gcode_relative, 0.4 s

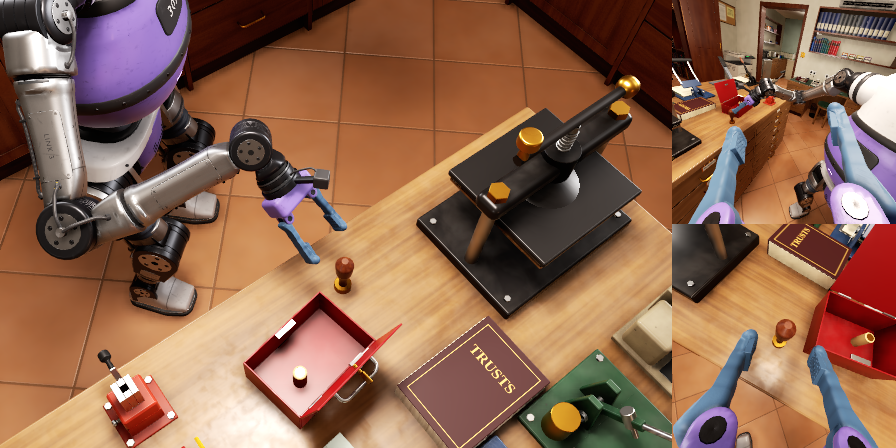R 534 -443 122, 62 -32 -72, -46 -89 0, 64. L 486 62 374, -34 -94 -7, -86 28 43, 100. Camera 593 -1036 1161, -3 52 -86, 99 13 4

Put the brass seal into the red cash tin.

T1 G91 G1 X23.0 Y-13.0 Z-26.5
